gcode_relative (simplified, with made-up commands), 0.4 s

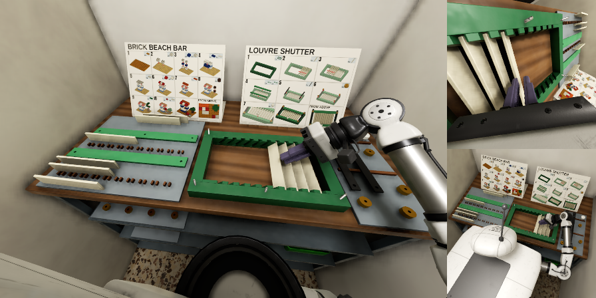R 585 -101 878, -9 70 -71, -8 70 70, 11. Base. Camera 249 18 1228, 68 16 -72, 22 -97 0

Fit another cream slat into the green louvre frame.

G91 G1 X-5.3 Y73.2 Z45.4 A-5.0 B-1.0 C9.7 S17.9
